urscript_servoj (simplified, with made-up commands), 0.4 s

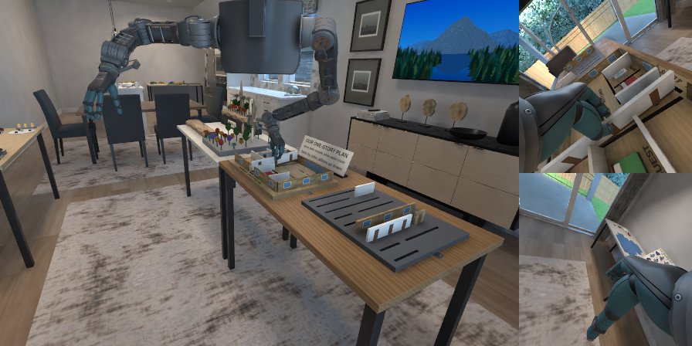R joints 78 110 -97 128 -116 39 -151, 391 -471 1207, 0 0 -100, 100 -1 0, 96, tips 15 -12 123, 21 106 124, 4 106 125, -13 107 122. L joints -44 17 -82 82 -69 -96 142, -170 67 902, 0 2 -100, -81 -59 -2, 3, tips 15 -35 124, 23 -54 126, 5 -52 125, -10 -43 55. Torso joints 618. Base. Camera 1232 196 1366, -92 -14 -37, -16 99 2
right: servoj([1.3644, 1.9225, -1.6860, 2.2296, -2.0178, 0.6871, -2.6310])
right: rq_move(0)
right: set_thumb([0.015, -0.012, 0.123])
right: set_index([0.021, 0.106, 0.124])
right: set_middle([0.004, 0.106, 0.125])
right: set_ring([-0.013, 0.107, 0.122])
left: servoj([-0.7602, 0.2964, -1.4305, 1.4242, -1.2069, -1.6829, 2.4780])
left: rq_move(247)
left: set_thumb([0.015, -0.035, 0.124])
left: set_index([0.023, -0.054, 0.126])
left: set_middle([0.005, -0.052, 0.125])
left: set_ring([-0.010, -0.043, 0.055])
set_torso([0.618])
set_base([0.000, 0.000, 0.0000])

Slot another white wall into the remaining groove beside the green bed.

right: servoj([1.3643, 1.9225, -1.6864, 2.2303, -2.0187, 0.6870, -2.6299])
left: servoj([-0.7599, 0.2782, -1.4288, 1.3853, -1.2023, -1.6747, 2.4831])
left: rq_move(255)
left: set_thumb([0.017, -0.052, 0.119])
left: set_index([0.022, -0.046, 0.121])
left: set_middle([0.005, -0.045, 0.121])
left: set_ring([-0.010, -0.043, 0.056])
set_base([0.000, 0.000, -0.0001])
